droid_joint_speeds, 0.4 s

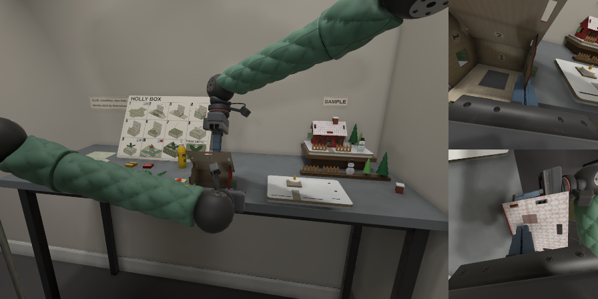R joints 65 48 -94 100 85 -83 142, 641 -256 116, -36 -1 -93, -93 -1 36, 1. L joints 32 -3 -94 76 -43 -85 101, 607 -302 15, 97 1 -25, 1 -100 0, 1. Torso joints 930. Base. Camera -32 -415 334, 94 19 -28, 20 -98 0

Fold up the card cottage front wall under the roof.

[0.02, 0.03, 0.03, 0.12, 0.01, -0.04, 0.08, 0.45, 0.00, 0.00, 0.00, 0.00, 0.00, 0.00, 0.00, 1.00, 0.000, 0.000, 0.000, 0.000]
